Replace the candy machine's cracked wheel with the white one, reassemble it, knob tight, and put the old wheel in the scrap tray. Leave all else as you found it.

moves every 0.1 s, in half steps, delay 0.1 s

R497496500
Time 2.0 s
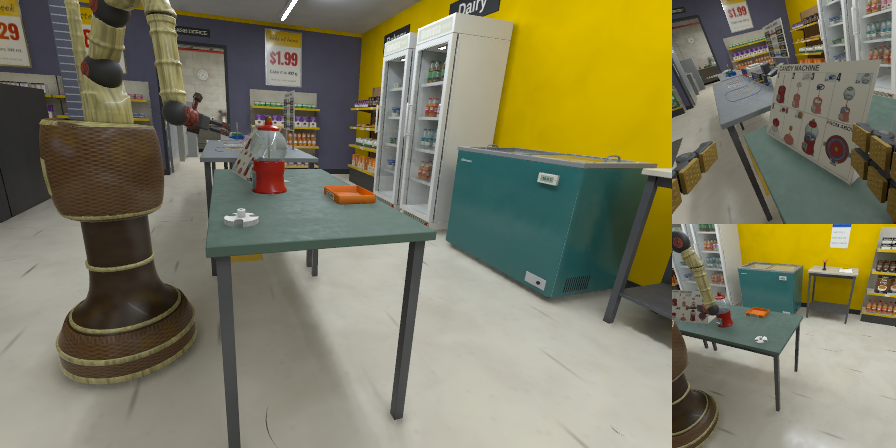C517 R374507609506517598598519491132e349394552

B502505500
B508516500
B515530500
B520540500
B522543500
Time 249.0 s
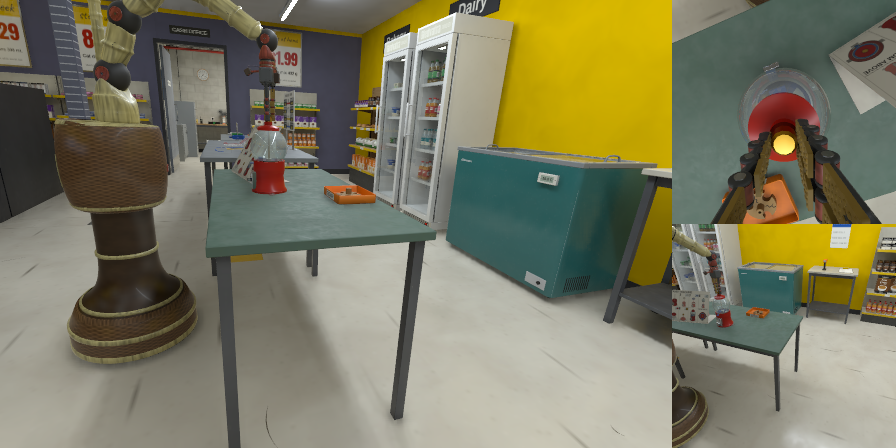C517 R430494615501600499510500599026e336377618

R494496500502610501500
R494496500502608501500
R494496500502608501500
R494496500500610500500
R496496502500610500500
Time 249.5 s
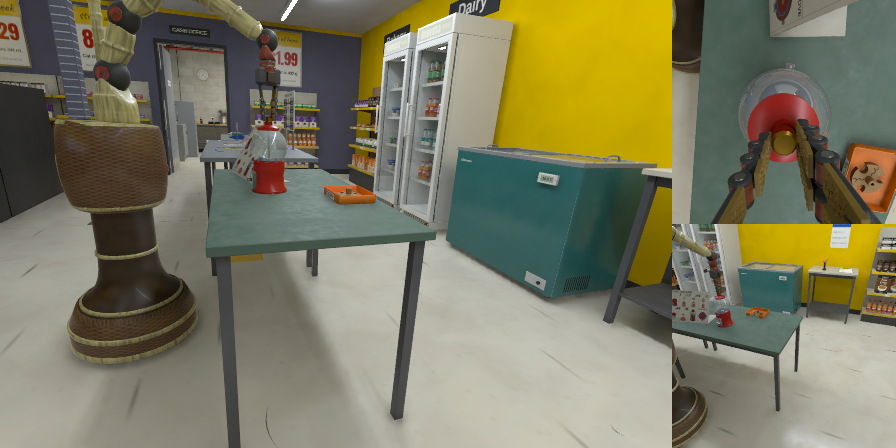C517 R430494615500600500590500543026e336377618

R496496502500608500500
R496498502500608500500
R496498502500610500500
R496498499500610500500
R496498499500610503500
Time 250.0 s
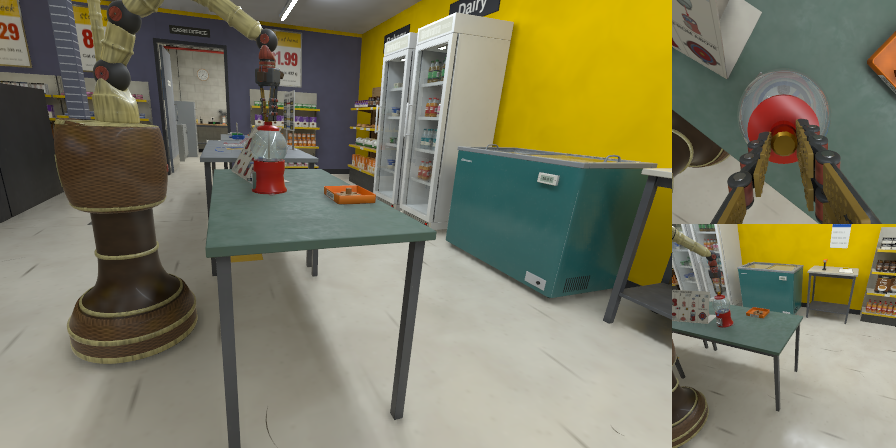C517 R430494615501600500584499446026e336377618

R496498499500604500500
R496496499500566500500
hold
hold
hold
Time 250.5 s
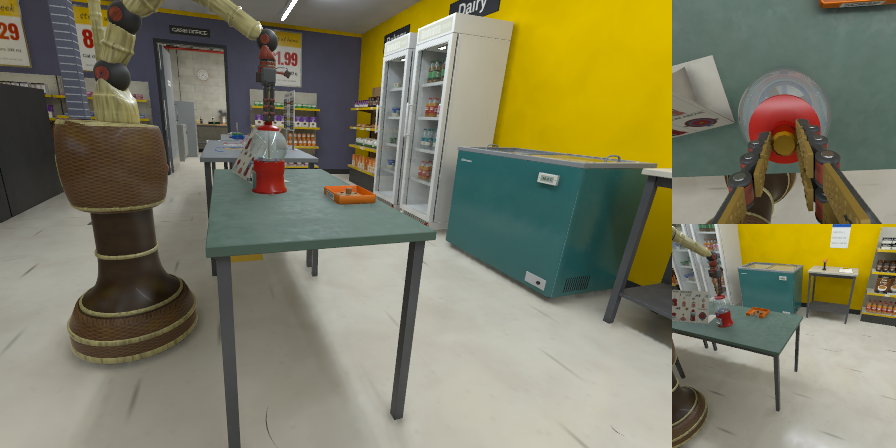C517 R430494615500600501531501405026e336378618

R496496499498502499520
Re516498503
hold
hold
hold
hold
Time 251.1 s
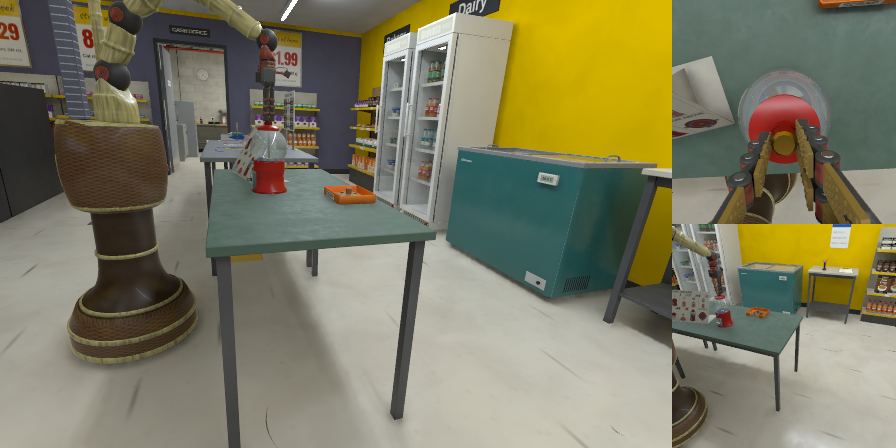C517 R430494615500600500530500405028e336377618

hold
hold
hold
hold
R496468502
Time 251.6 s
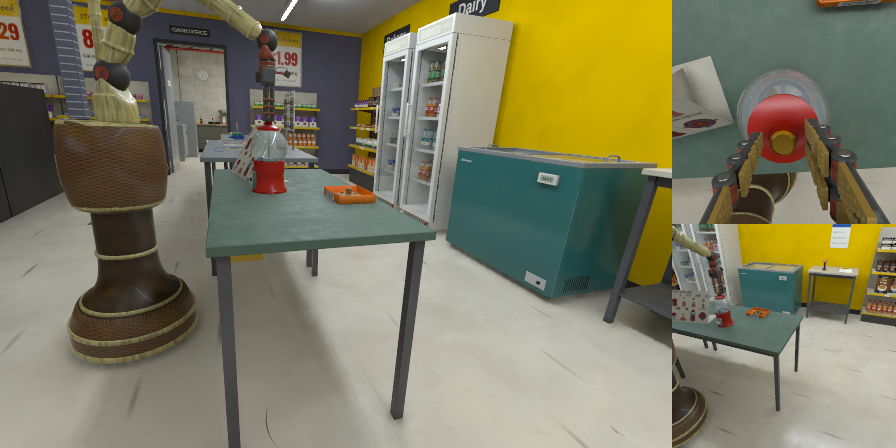C517 R430494615500600500530500405046e336377618

R494440500501500498524
R486430501502498491500
R475438502505496486500
R468450503507494477500
R468464503511492470500
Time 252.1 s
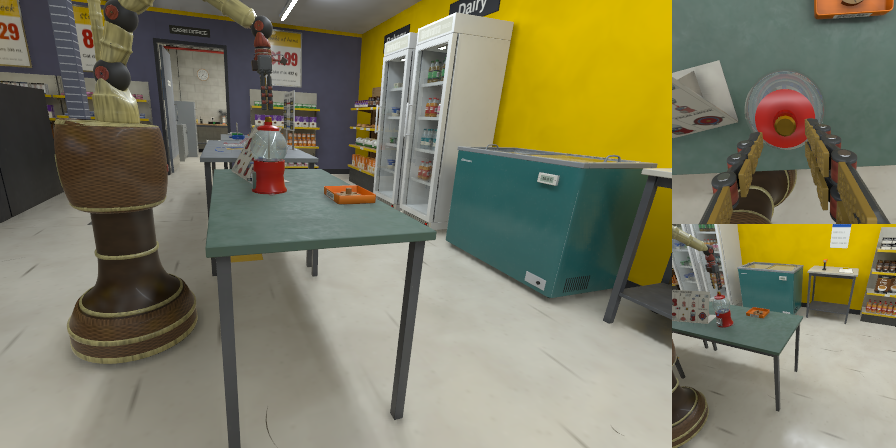C517 R427482615506600502531500405047e327370618

R463472502512492468500
R463472502512492468500
R463474502514492469500
R460474503514492469500e428478498
R460472503514492469500e428484500
